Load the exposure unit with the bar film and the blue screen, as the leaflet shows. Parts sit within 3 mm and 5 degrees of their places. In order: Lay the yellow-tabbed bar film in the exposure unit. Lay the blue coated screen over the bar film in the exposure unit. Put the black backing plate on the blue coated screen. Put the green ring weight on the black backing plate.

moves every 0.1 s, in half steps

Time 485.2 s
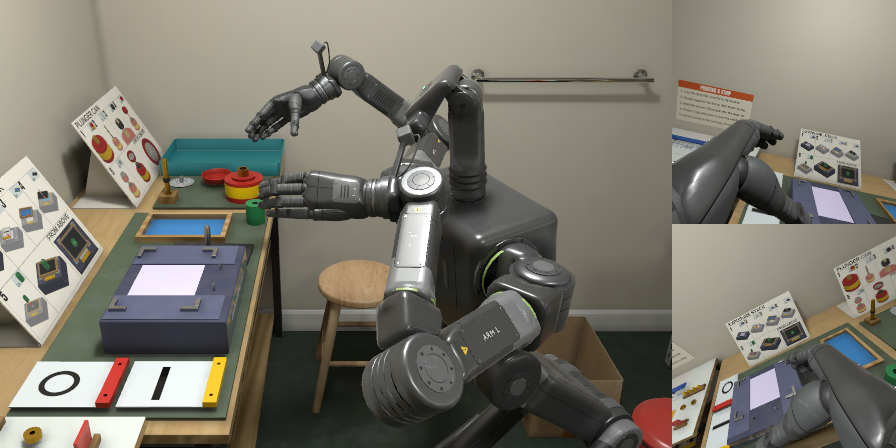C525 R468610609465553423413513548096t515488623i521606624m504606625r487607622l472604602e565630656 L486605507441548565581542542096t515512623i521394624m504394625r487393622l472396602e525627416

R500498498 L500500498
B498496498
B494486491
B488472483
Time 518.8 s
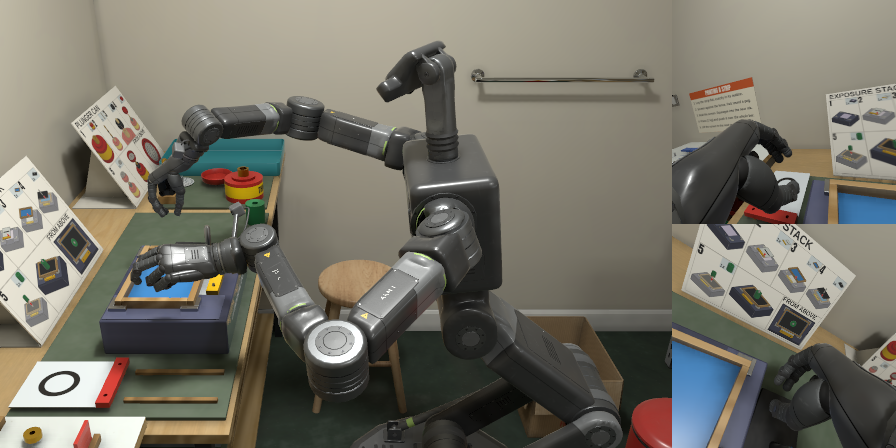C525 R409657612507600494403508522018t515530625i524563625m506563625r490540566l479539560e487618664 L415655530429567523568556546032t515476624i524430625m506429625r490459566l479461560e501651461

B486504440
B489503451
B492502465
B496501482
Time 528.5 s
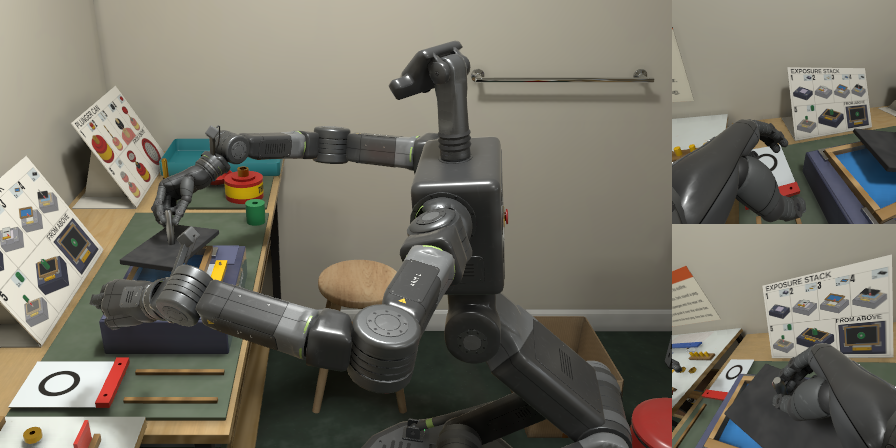C525 R414650580499562421400501502008t514539625i522562627m503563626r490540566l479539560e501638665 L414655503485572568598520500070t515496624i524411625m506411625r490459566l479461560e519636446

R489496453500462500500
R492498457500466500500
R496508468498474502500 L504496501
R499518482498486502500
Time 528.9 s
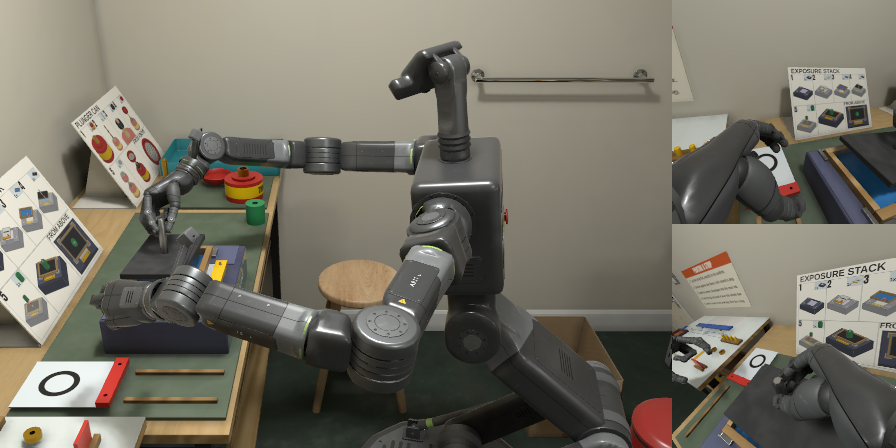C525 R412651571518561423402501478008t514539625i522562627m503563626r490540566l479539560e496640650 L414655503485572568598520500070t515496624i524411625m506411625r490459566l479461560e519636446

R501516496500494502500
hold
hold
hold
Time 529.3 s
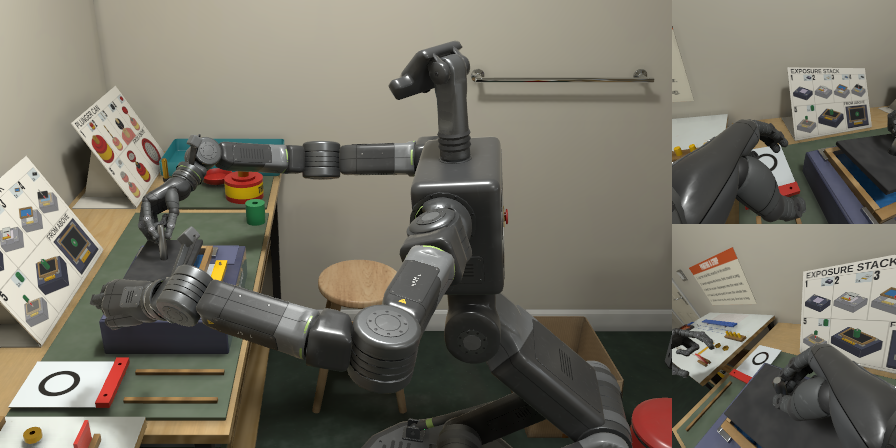C525 R412653570519562424403500475008t514539625i522562627m503563626r490540566l479539560e495641648 L414655503485572568598520500070t515496624i524411625m506411625r490459566l479461560e519636446

R506496501
R506496499
R508496499
hold
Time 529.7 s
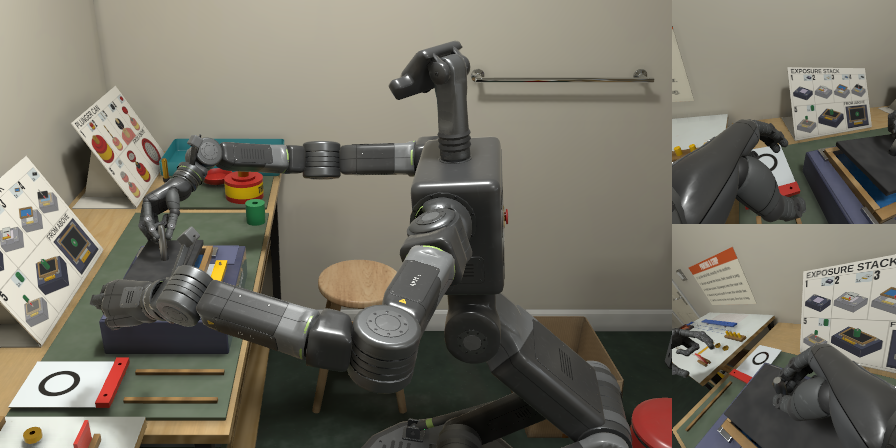C525 R413653570519562424403500476008t514539625i522562627m503563626r490540566l479539560e496641648 L414655503485572568598520500070t515496624i524411625m506411625r490459566l479461560e519636446

R506500499
R504506501
R502512502
R503514504
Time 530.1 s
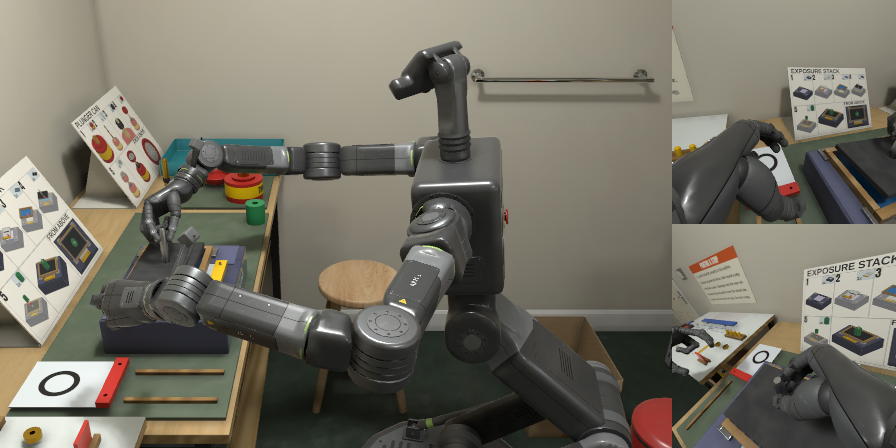C525 R413655569519562424403500476008t514539625i522562627m503563626r490540566l479539560e496642649 L414655503485572568598520500070t515496624i524411625m506411625r490459566l479461560e519636446

R503516504
R503516504
R502516502504500501500
R504514499506500501500
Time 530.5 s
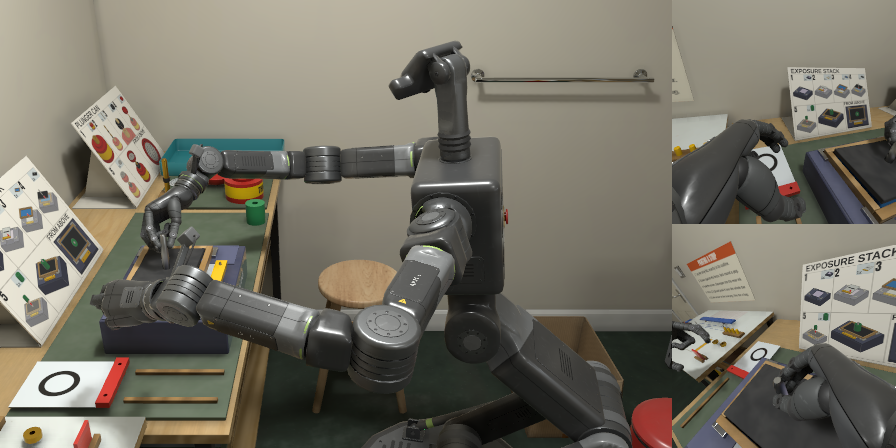C525 R413659570519562424403500476008t514539625i522562627m503563626r490540566l479539560e496645649 L414655503485572568598520500070t515496624i524411625m506411625r490459566l479461560e519636446

R505510495508500503500
R505504495508500503500e500486498
R505500495
hold
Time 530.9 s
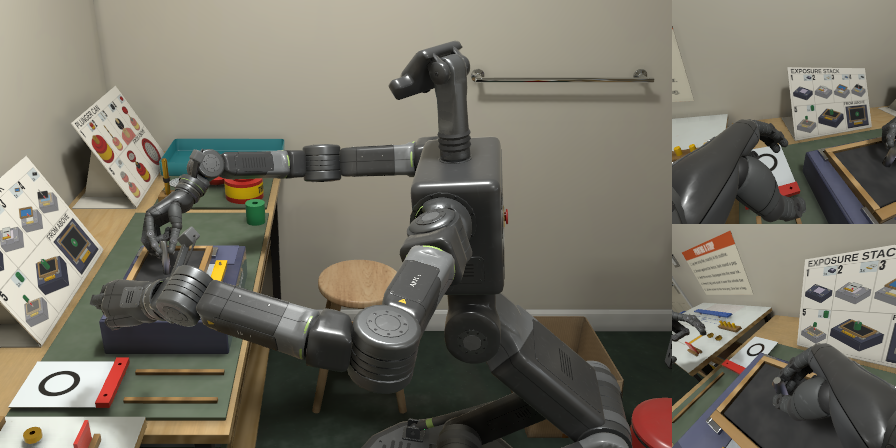C525 R413662568518567428403500476008t514539625i522562627m503563626r490540566l479539560e496643649 L414655503485572568598520500070t515496624i524411625m506411625r490459566l479461560e519636446

hold
hold
R500498502t499503499i500496499m500496499
R498498502t500501500i500499500m500499500
Rt500499500i500501500m500501500
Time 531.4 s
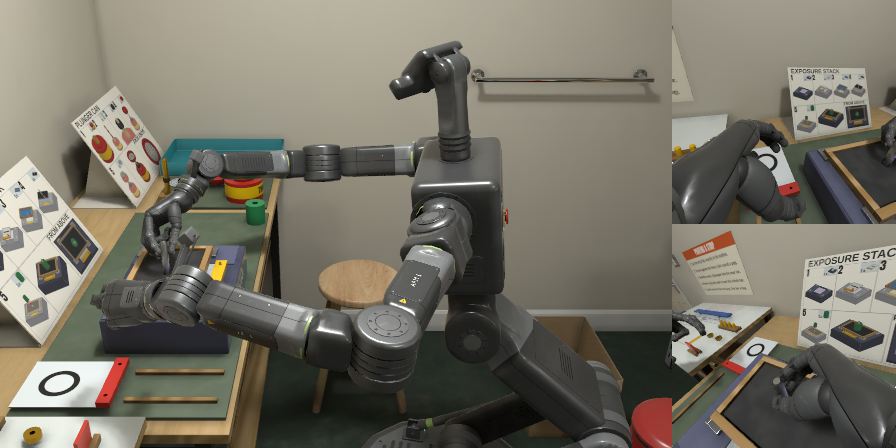C525 R413662568518567428403500475011t514537626i522562627m503563626r490540566l479539560e496643648 L414655503485572568598520500070t515496624i524411625m506411625r490459566l479461560e519636446

Ri500502500m500502500
Rt500499500i499503500m500503500
R503494504t500498500i499503500m500503500
R502480516t500488498i500506499m501508499
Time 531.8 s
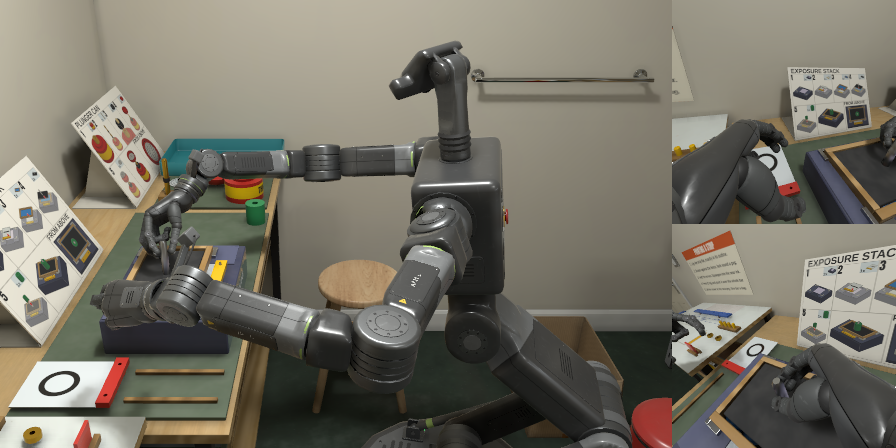C525 R413661569518567428403500476016t514535626i521566627m503566626r490540566l479539560e496643648 L414655503485572568598520500070t515496624i524411625m506411625r490459566l479461560e519636446

R500460530t501485499i501510499m502512500
R496446543t501483499i502514499m502516500
R495442551500502500500t501483500i502515500m502517500
R507452566500510500500t500483500i501516500m501517500
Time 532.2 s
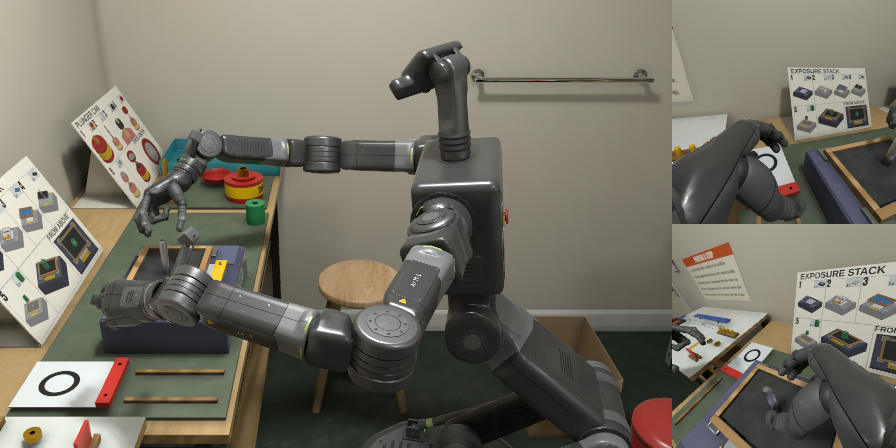C525 R412651577518567427403500477055t515514625i523583626m505586626r490540566l479539560e496638651 L414655503485572568598520500070t515496624i524411625m506411625r490459566l479461560e519636446

R520472584500518502500i501510500m501511500
R536496598498526502500i500504499m501503499e547508617
R547514603498530500500m501498499e559510621
R553524602498532500500m500496500e569508616
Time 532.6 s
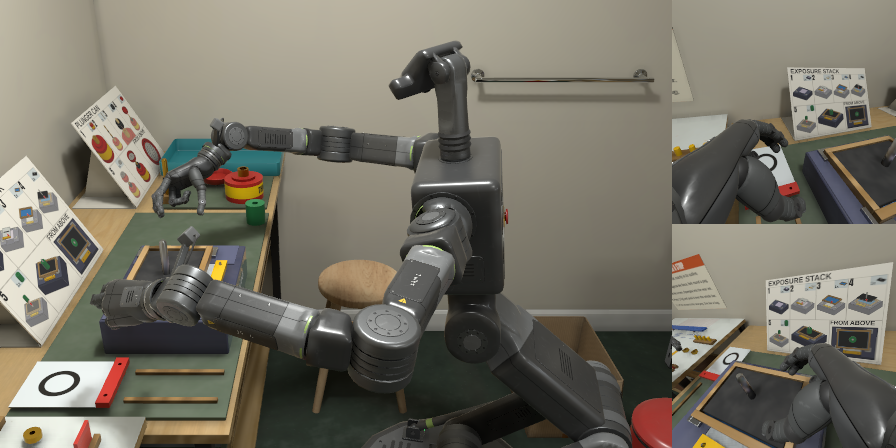C525 R418652597503566425400499496070t515505625i524589625m506591625r490540566l479539560e505639672 L414655503485572568598520500070t515496624i524411625m506411625r490459566l479461560e519636446

R554524597498532500500
R554526597498532500500
R552524600498532500500
R552524600498532498500
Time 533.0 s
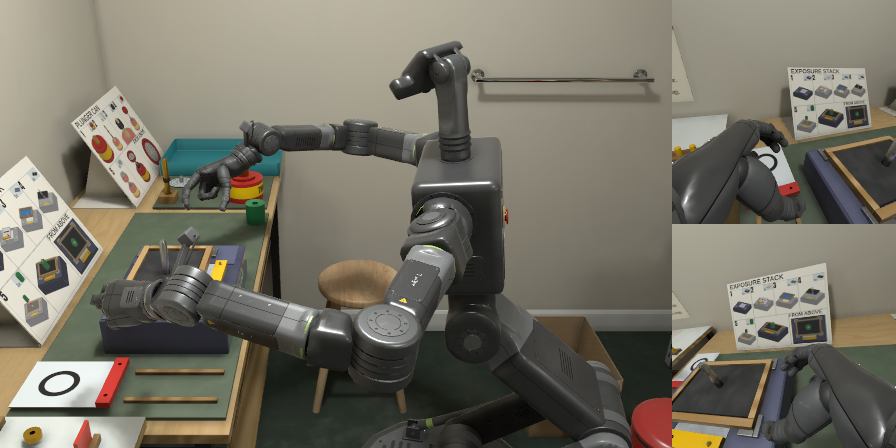C525 R428657617485565426402498519070t515505625i524589625m506589626r490540566l479539560e521641692 L414655503485572568598520500070t515496624i524411625m506411625r490459566l479461560e519636446

R552524600498534498500
R552526600498534500500e585506557
R550524598498532500500e586506549
R550524600498532500500e587504542
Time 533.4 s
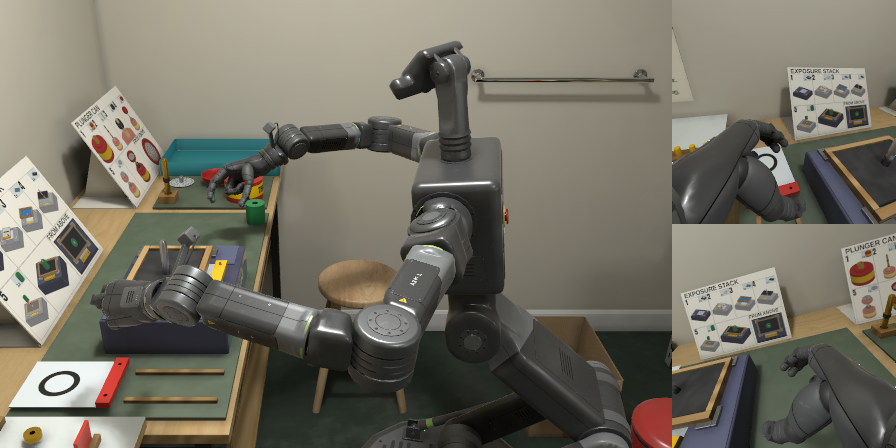C525 R437662637468564431409499541070t515505625i524589625m506589626r490540566l479539560e538642703 L414655503485572568598520500070t515496624i524411625m506411625r490459566l479461560e519636446

R550524600498532500500
R550526600498534500500
R550526598498534500500
R550526598500534500500
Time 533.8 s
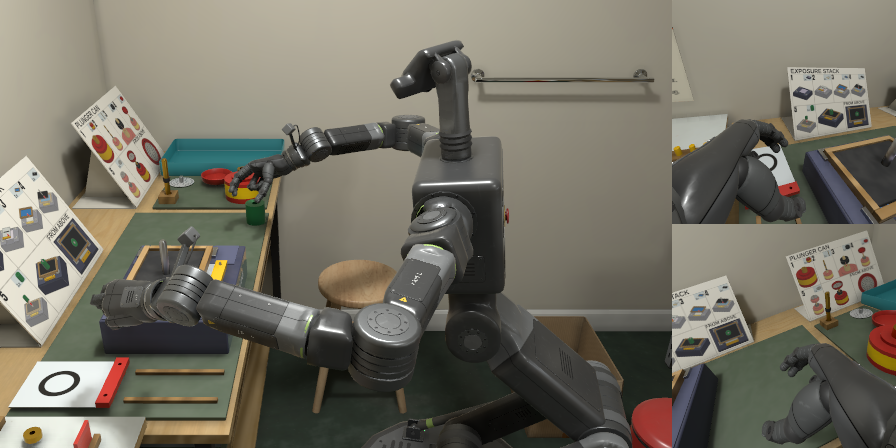C525 R447668657452563439421499562070t515505625i524589625m506589626r490540566l479539560e556644710 L414655503485572568598520500070t515496624i524411625m506411625r490459566l479461560e519636446

R550524598500532500500
R550524596498532500500
R550524596498534500500
R549524592498532500500
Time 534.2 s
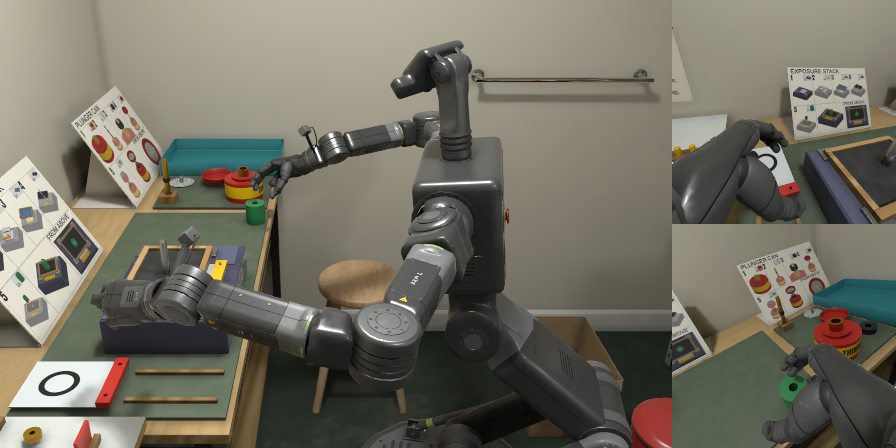C525 R456673677439563452438500578070t515505625i524589625m506589626r490540566l479539560e572642712 L414655503485572568598520500070t515496624i524411625m506411625r490459566l479461560e519636446

R544522585498530500500
R534518568500524500500
R523512547500516500500
R512504525500508500500
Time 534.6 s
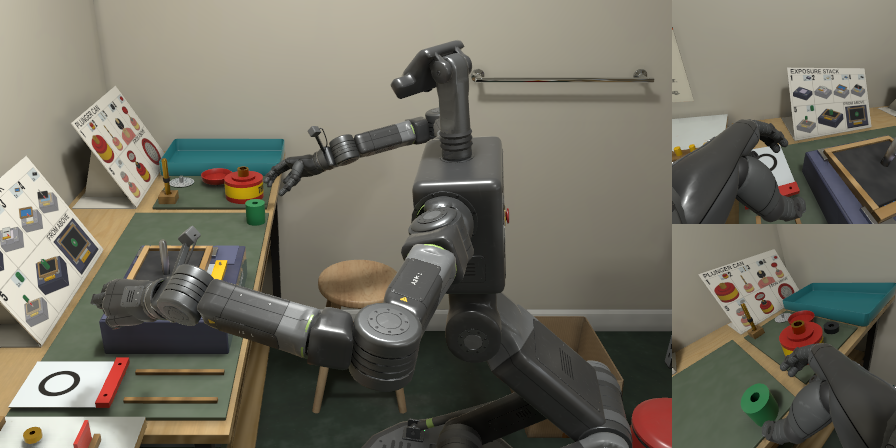C525 R462676690432562461450500587070t515505625i524589625m506589626r490540566l479539560e581639712 L414655503485572568598520500070t515496624i524411625m506411625r490459566l479461560e519636446

hold
R502498500
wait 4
R498500500
hold
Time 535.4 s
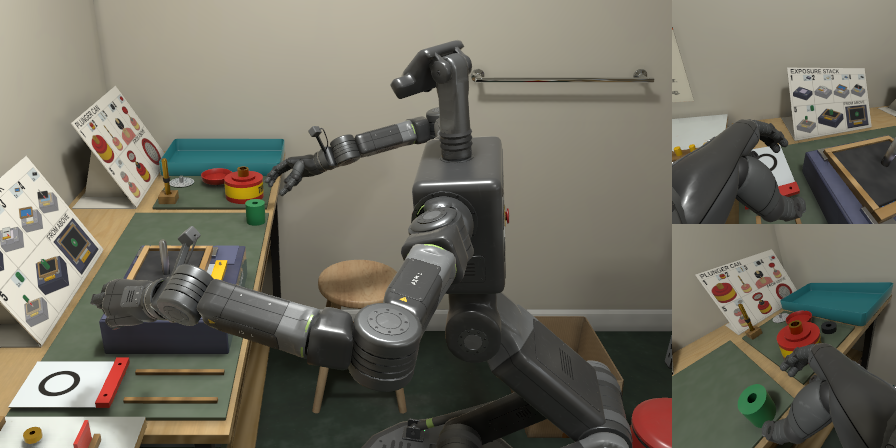C525 R462676690432562461450500587070t515505625i524589625m506589626r490540566l479539560e581639712 L414655503485572568598520500070t515496624i524411625m506411625r490459566l479461560e519636446

hold
hold
R489510491
R477520483
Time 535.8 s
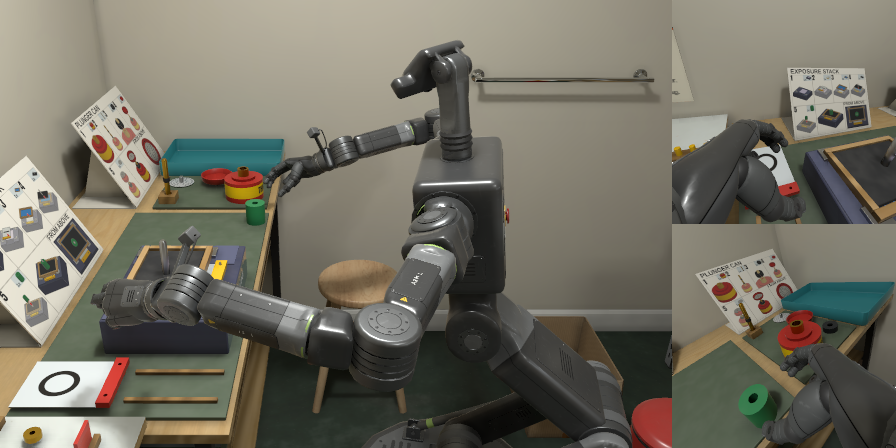C525 R461678689432562461450500587070t515505625i524589625m506589626r490540566l479539560e580639712 L414655503485572568598520500070t515496624i524411625m506411625r490459566l479461560e519636446

R469530478e460522500
R467532480e457520498
R469526482
R473522484
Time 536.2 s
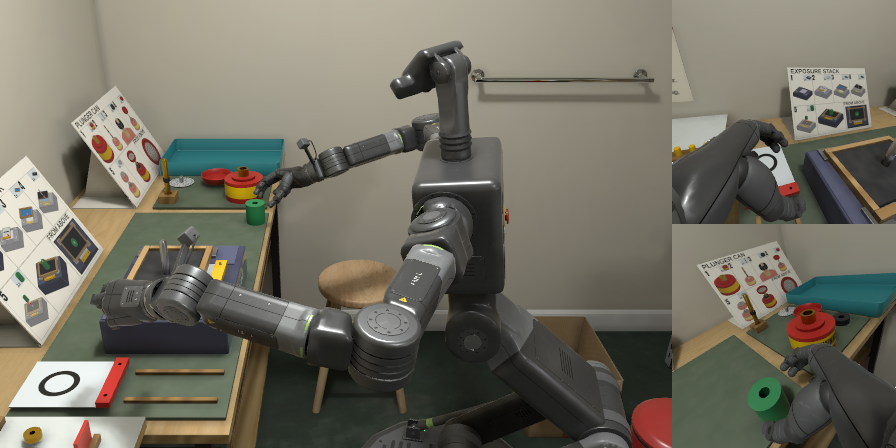C525 R454684685432562461450500587070t515505625i524589625m506589626r490540566l479539560e572644712 L414655503485572568598520500070t515496624i524411625m506411625r490459566l479461560e519636446

R478520487
R480518487
R482518488
R484516490
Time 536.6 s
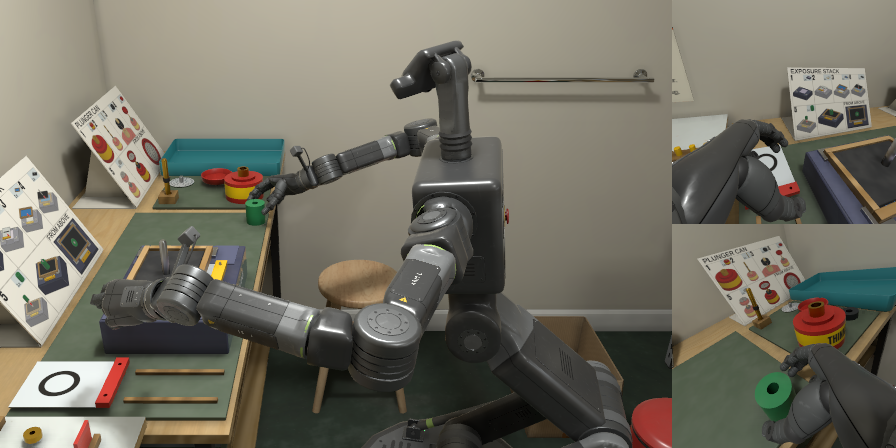C525 R450688683432562461450500587070t515505625i524589625m506589626r490540566l479539560e567648711 L414655503485572568598520500070t515496624i524411625m506411625r490459566l479461560e519636446

R489508493
hold
R502498500
hold
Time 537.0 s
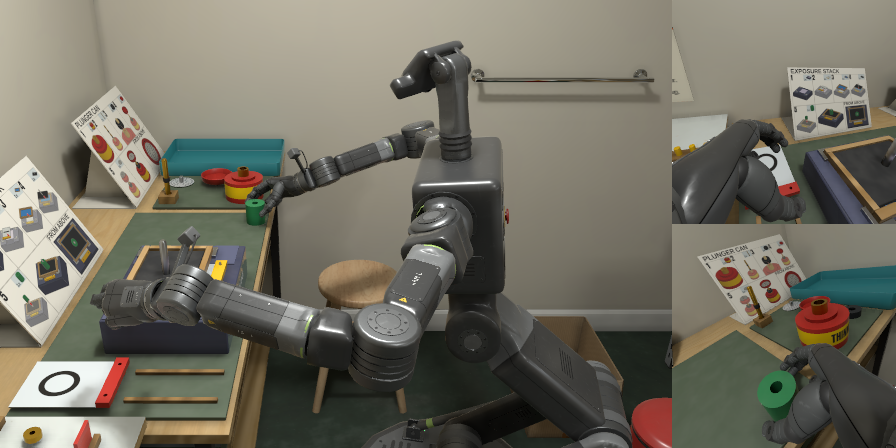C525 R449689682432562461451500587070t515505625i524589625m506589626r490540566l479539560e565649711 L414655503485572568598520500070t515496624i524411625m506411625r490459566l479461560e519636446

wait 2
Rt500502500i500496501m500497500
Rt500508500i500490501m500492500
Rt500511500i500488500m500488500
Rt500511500i500490500m500488500
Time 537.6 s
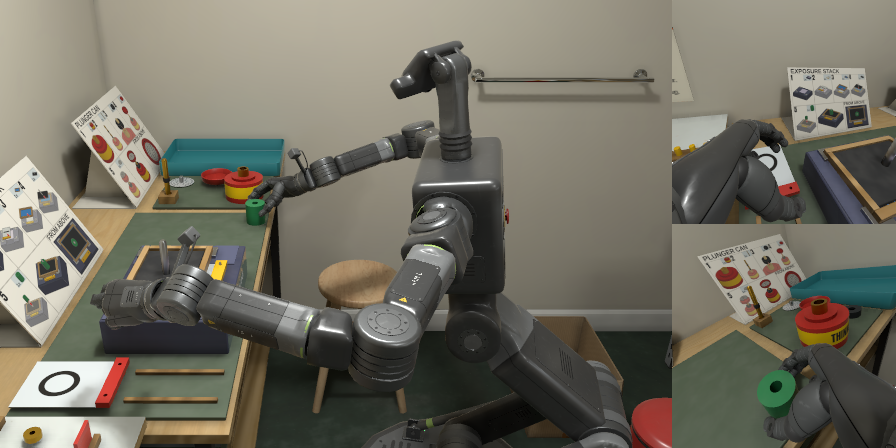C525 R449689682432562461450500587055t515511625i524580626m506582626r490540566l479539560e565649711 L414655503485572568598520500070t515496624i524411625m506411625r490459566l479461560e519636446

Rt500510500i500493500m500487500
Rt500501500i500499500m500498500
Rt501512498i499494499m500494498r500500498l500500499
Rt502527494i499487497m500488495r500500497l500500497
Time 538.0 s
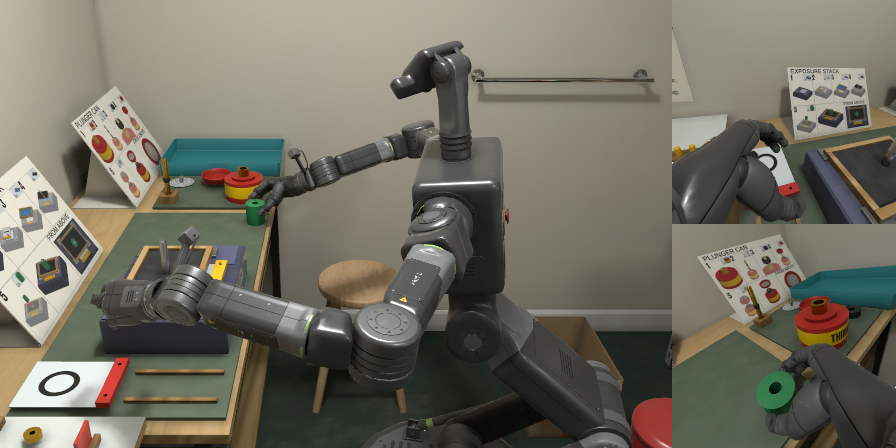C525 R449689682432562461450500587047t515515625i524578626m506576626r490540566l479539559e565649711 L414655503485572568598520500070t515496624i524411625m506411625r490459566l479461560e519636446

Rt503537489i498482496m500483493
Rt503535490r500500497l501500497
Rt504537488i498479495m499480493r500500497
Rl501501498
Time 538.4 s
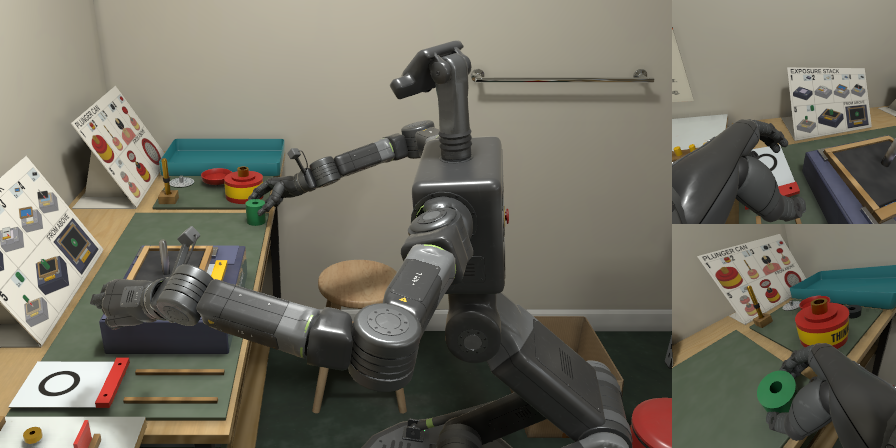C525 R449689682432562461450500587044t515517624i523577625m506576625r491540562l479539556e565649711 L414655503485572568598520500070t515496624i524411625m506411625r490459566l479461560e519636446

Rr499500497l500500498
hold
R502486500r500500497l500500498
R500468500
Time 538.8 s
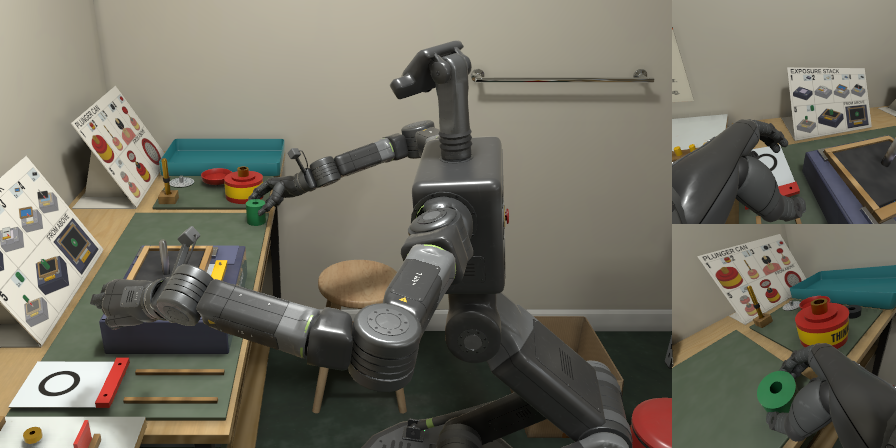C525 R449689682432563461450500587044t514517624i523577625m506575625r490540559l479540553e565649711 L414655503485572568598520500070t515496624i524411625m506411625r490459566l479461560e519636446

R500440500500500502500
R500412498m500480494r500501498l500501499
R497404478500494502500
R487416447500486500500e471482498
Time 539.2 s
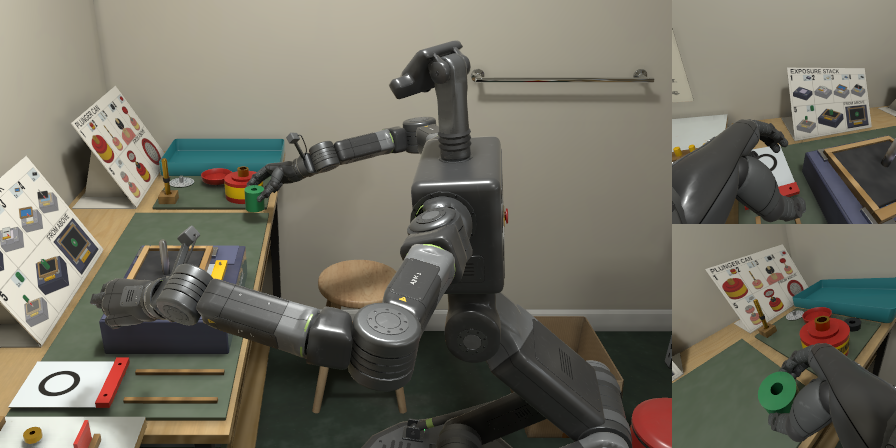C525 R448676681432562461450500586044t512517624i523576625m506576626r490541557l479541552e565645711 L414655503485572568598520500070t515496624i524411625m506411625r490459566l479461560e519636446

R477434420500480500500t508537488r499502499l500501499e453490493
R471448407500478500500e440496488
R471454405500476502500e437498485
R470454403498476502500e435498481
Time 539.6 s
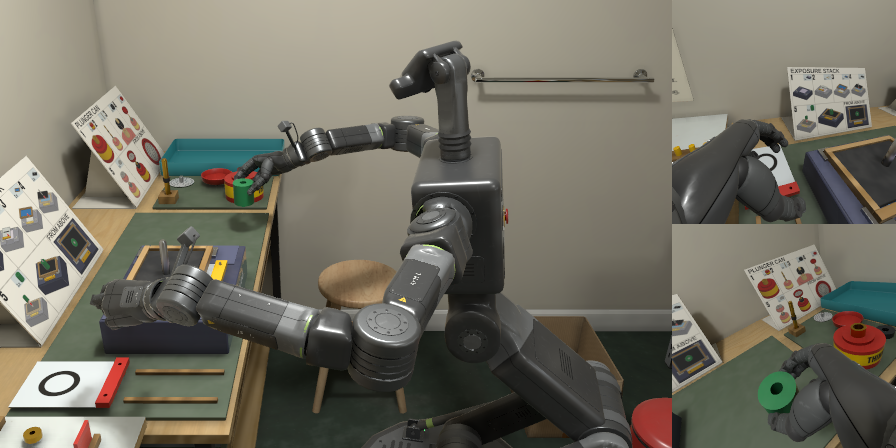C525 R442666663439563451437500578044t512517624i523576625m506576626r490543556l478542551e554644709 L414655503485572568598520500070t515496624i524411625m506411625r490459566l479461560e519636446

R470452403498476502500e430494475
R470452403500476500500e427492472
R471454405500476500500e427490468
R468454403500476500500t508537489m500480493e429486466
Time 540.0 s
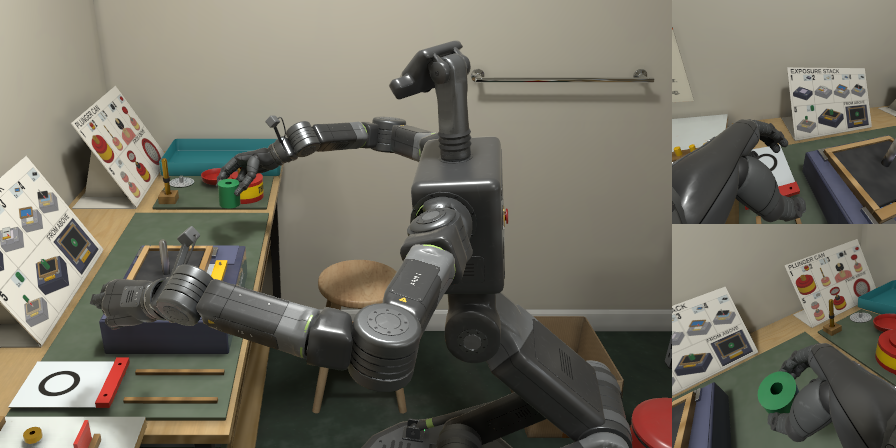C525 R436657643448563441425500566044t513517624i523576625m506575626r490543556l478542551e540643704 L414655503485572568598520500070t515496624i524411625m506411625r490459566l479461560e519636446

R468454403500476502500e428484460
R471454405500476502500e431482457
R473454405498476500500e433480453
R471454405498476500500e434478449
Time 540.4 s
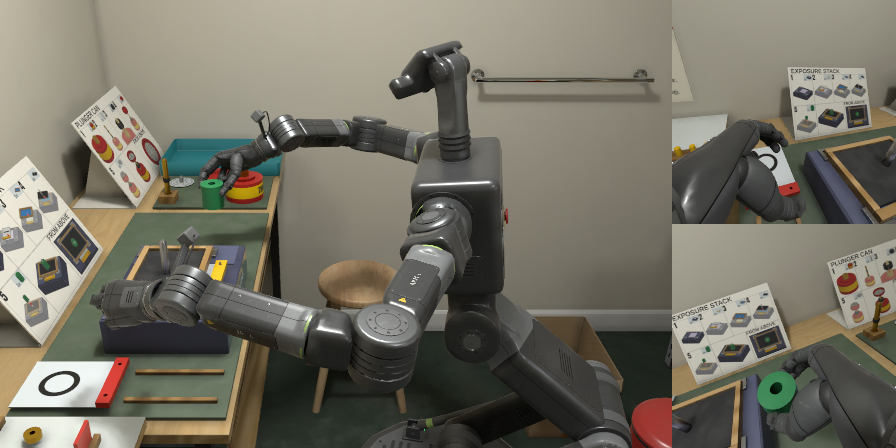C525 R429649623459563434415500553044t514516624i523576625m506575626r490543556l478542551e525639695 L414655503485572568598520500070t515496624i524411625m506411625r490459566l479461560e519636446

R471454405498476500500e436478444
R469456405500476502500e437478438
R470462403500476502500e440478434
R468466401500476500500e441480427
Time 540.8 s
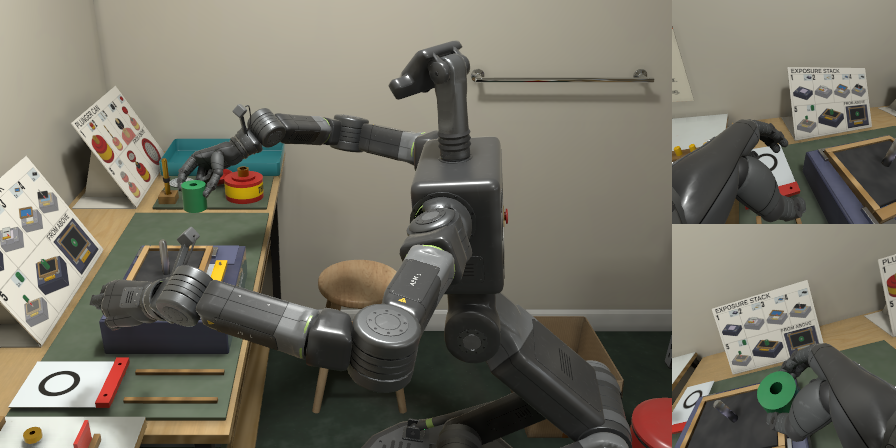C525 R422642602471563428407500537044t514516624i523576625m506575626r490543556l478542551e512635683 L414655503485572568598520500070t515496624i524411625m506411625r490459566l479461560e519636446

R470474399498474500500e445484423
R467482398498474500500e448490416
R468486401498476502500e454492414
R468490403500476502500e457494407
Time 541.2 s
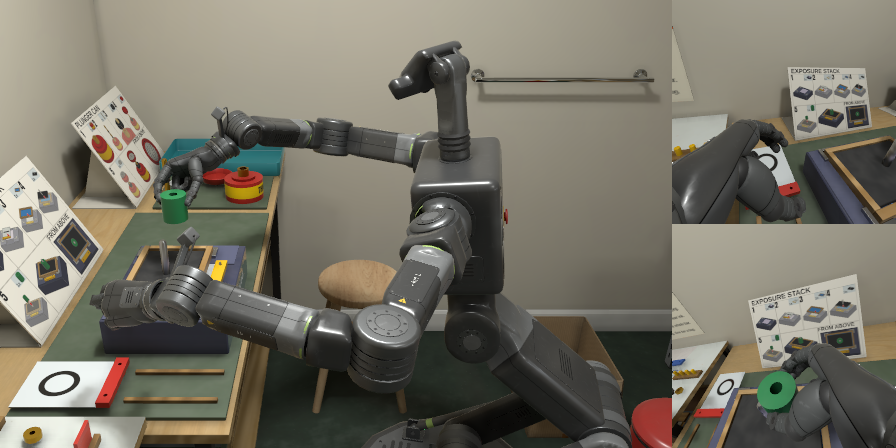C525 R416639581485563423402501520044t514516624i523576625m506575626r490543556l478542551e502633667 L414655503485572568598520500070t515496624i524411625m506411625r490459566l479461560e519636446

R477498420500480502500e466500418
R485510448500488500500t508538488i499480496e482508444
R495514478498496500500e492510473
Re497506490
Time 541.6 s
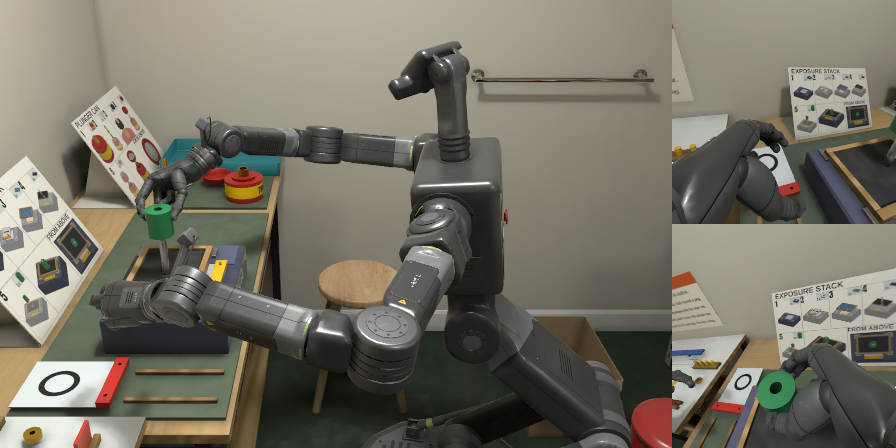C525 R411642568493563422400501509044t515516624i523576626m506575626r490543556l478542551e497634655 L414655502485572568598520500070t515496624i524411625m506411625r490459566l479461560e519636446

hold
hold
hold
hold
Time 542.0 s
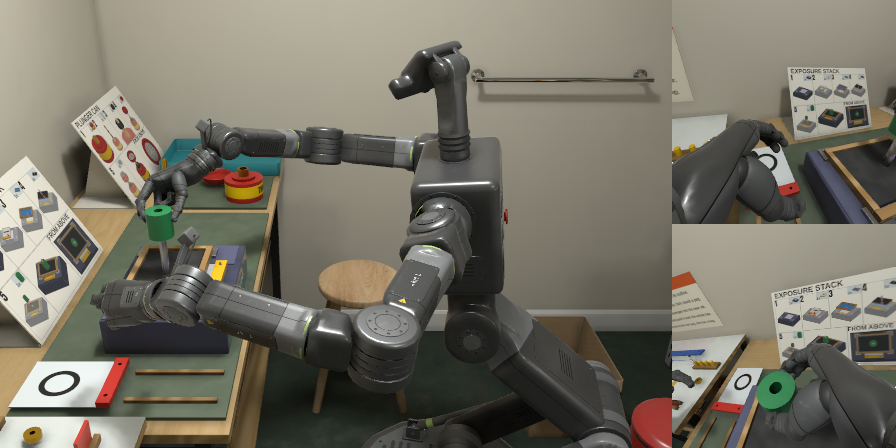C525 R412642569493562422400501510044t515516624i523576626m506575626r490543556l478542551e497634655 L414655503485572568598520500070t515496624i524411625m506411625r490459566l479461560e519636446

hold
R505492503
R506492503
hold
R505492503
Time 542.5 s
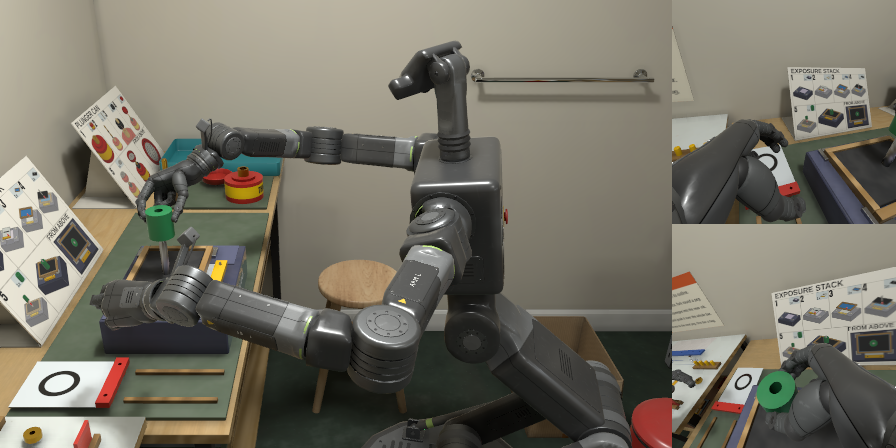C525 R412642568493562422400501510044t515516624i523576626m506575626r490543556l478542551e497634656 L414655503485572568598520500070t515496624i524411625m506411625r490459566l479461560e519636446

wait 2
R505498503
R505506503498500502500
R505512503
R503514504
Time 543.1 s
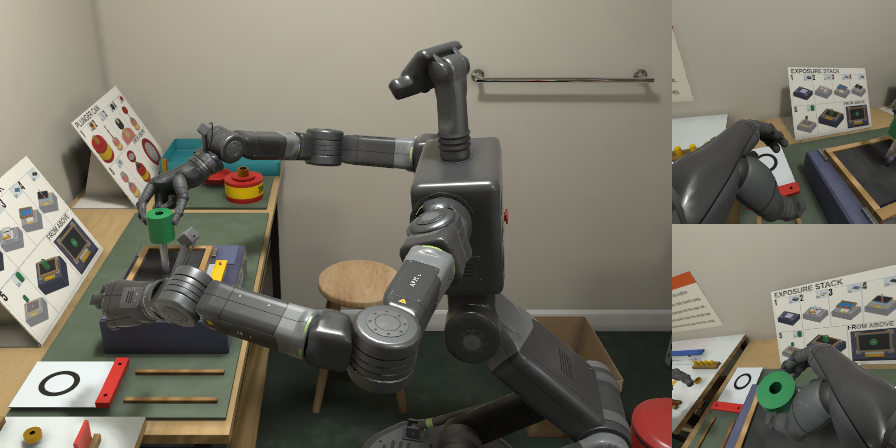C525 R412644569492562422400500510044t515516624i523576626m506575626r490543556l478542551e497635656 L414655503485572568598520500070t515496624i524411625m506411625r490459566l479461560e519636446

R505518503
R505524503
R505534503
R505542503
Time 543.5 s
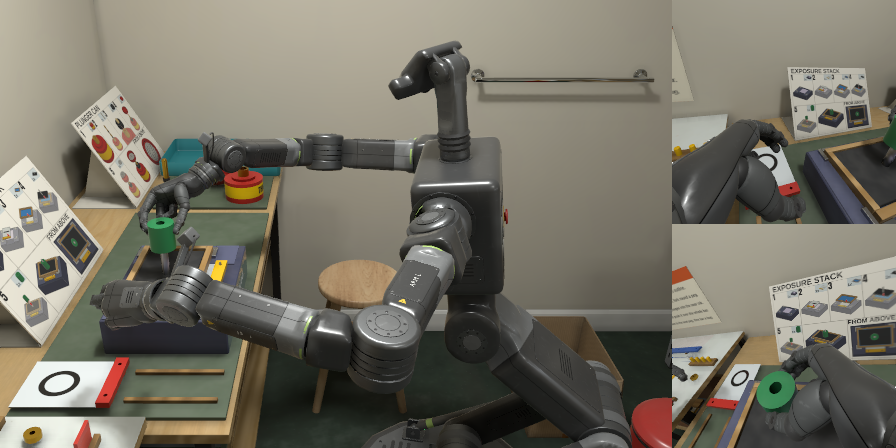C525 R412650569492562422400500510044t515516624i523576626m506575626r490543556l478542551e498639657 L414655503485572568598520500070t515496624i524411625m506411625r490459566l479461560e519636446

R505548503e502526502
R505548503t505538488e502524500
R505540503e502522498
R506532503e502520498
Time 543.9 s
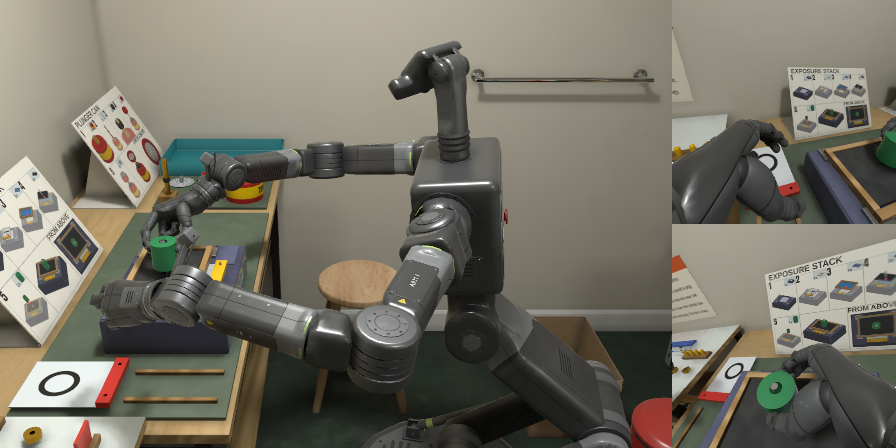C525 R412661569492562422400500510044t514516624i523576626m506575626r490543556l478542551e499645657 L414655503485572568598520500070t515496624i524411625m506411625r490459566l479461560e519636446

R505518503e499512496
R505510503e499506496
R502500502e499502496
Re497500496
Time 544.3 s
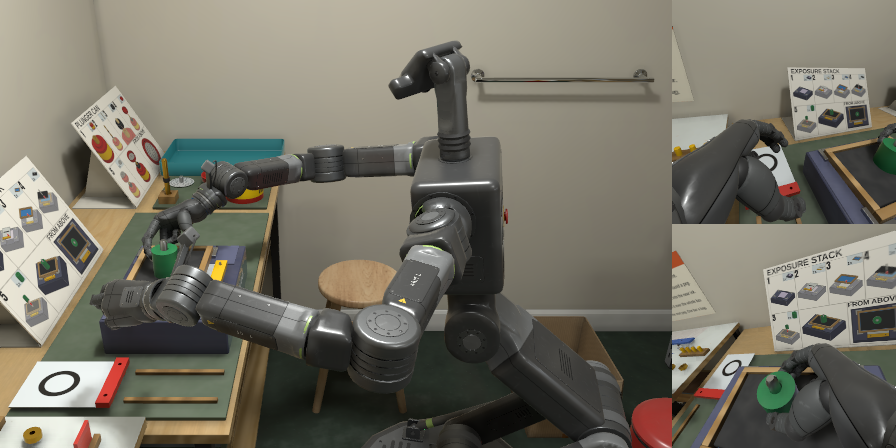C525 R412665569492562422400500510044t514516624i524576626m506575626r490543556l478542551e499647658 L414655503485572568598520500070t515496624i524411625m506411625r490459566l479461560e519636446

hold
hold
hold
R502498502t503520496i499490498m499490497
R500498500t500499500i500499500m500499500
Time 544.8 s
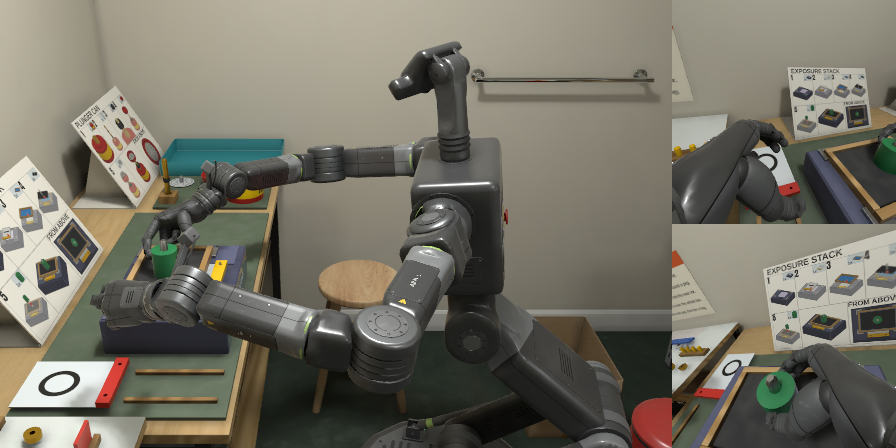C525 R412665569492562422400500510045t515516624i523576626m506575626r490543556l478542551e499647657 L414655503485572568598520500070t515496624i524411625m506411625r490459566l479461560e519636446

Ri500501500m500501500
Rt500499500i500502500m500502500
Rt500499500i500502500m500502500
Ri500503500m500503500
Rt501493500i500507500m500507500r500500503l500499503
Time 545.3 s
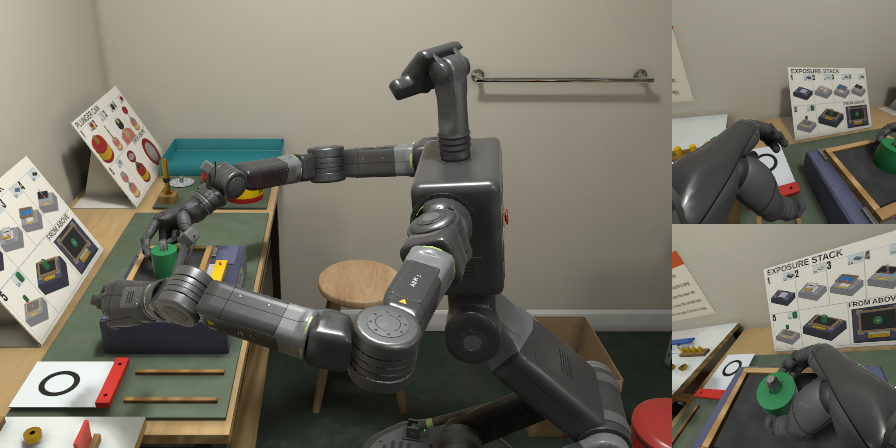C525 R412665569492562422400500510051t514512624i524579626m506578626r490543556l478542551e499647657 L414655503485572568598520500070t515496624i524411625m506411625r490459566l479461560e519636446

R503496506t501490500i500512500m500512500r500499504
R506484515t500492500i500509500r500498507l501498506
R508468529t500497500i500504500
R510452543r500501503l500500503
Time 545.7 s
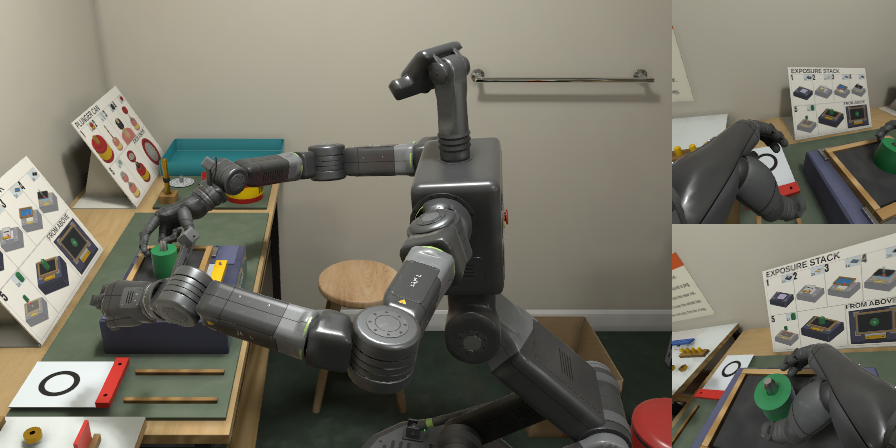C525 R412663571492562422400500510071t515504624i524590626m506589626r490541563l479539557e499646659 L414655503485572568598520500070t515496624i524411625m506411625r490459566l479461560e519636446

R509444549r500500502l500500502
R507440553r500500502
R508436555
R509430561r500499501l501500501e513464533
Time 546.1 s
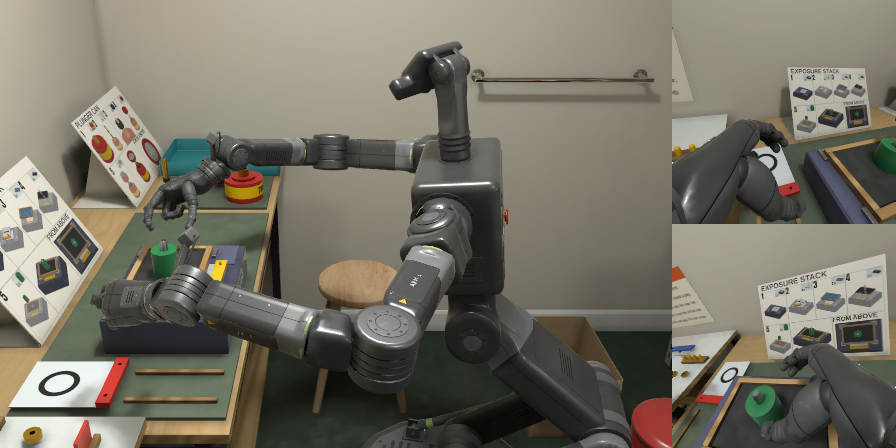C525 R413651582492562422400500510071t515504624i524590626m506590626r490541565l478539559e502641666 L414655503485572568598520500070t515496624i524411625m506411625r490459566l479461560e519636446

R509424565r500499501e515460532
R509422565e514462528
R508432559e511470523
R505446548
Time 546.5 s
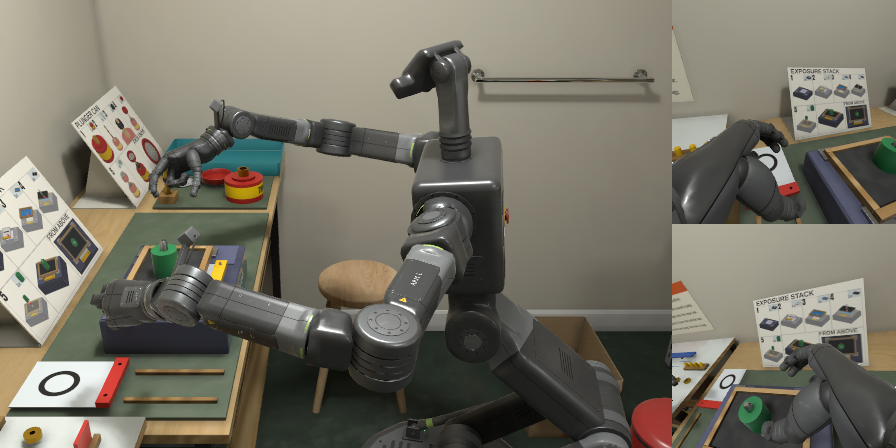C525 R415637594492562422400500510071t515504624i524590626m506590626r490540566l479539559e505634673 L414655503485572568598520500070t515496624i524411625m506411625r490459566l479461560e519636446

R504462532
R504478516
hold
hold
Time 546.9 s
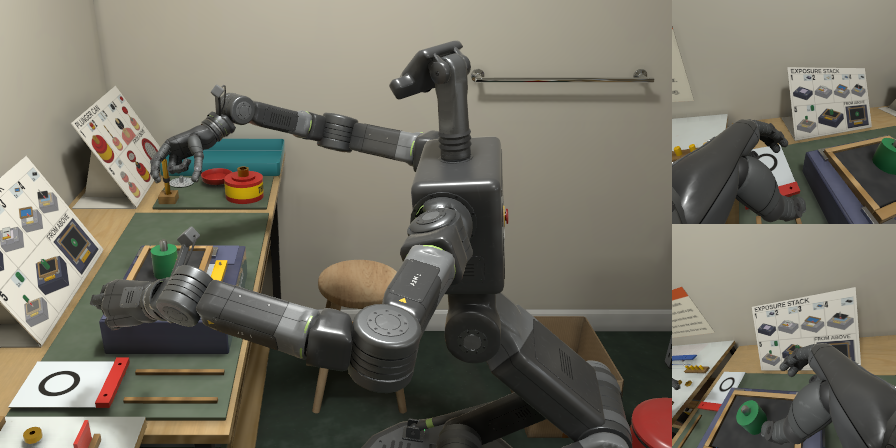C525 R415632598492562422400500510071t515504624i524590626m506590626r490540566l479539559e506632674 L414655503485572568598520500070t515496624i524411625m506411625r490459566l479461560e519636446

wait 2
R502498502
R500500502
hold
R502498502
hold
